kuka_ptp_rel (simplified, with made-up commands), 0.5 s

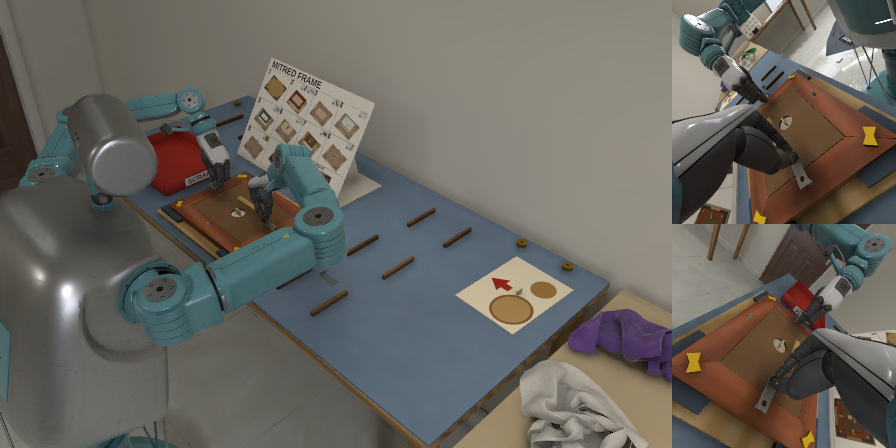R joints 116 16 -93 84 113 -55 -25, 550 54 67, 0 1 -100, 4 100 1, 0, tips 16 39 124, 16 54 124, 6 44 66. L joints 110 58 -84 91 122 -76 -58, 547 243 67, -1 0 -100, 0 100 0, 0, tips 15 -41 124, 16 -55 125, 6 -44 67. Torso joints 124. Base. Camera -212 -1020 973, 56 59 -58, 73 -68 0

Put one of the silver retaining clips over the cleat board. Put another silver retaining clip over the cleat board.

R: PTP_REL {A1 -0.38, A2 -1.07, A3 -0.22, A4 -1.34, A5 -0.09, A6 -1.11, A7 -0.95}
L: PTP_REL {A1 -0.03, A2 0.44, A3 -0.35, A4 1.37, A5 -1.60, A6 0.90, A7 1.68}
L: GRIP(0.2)
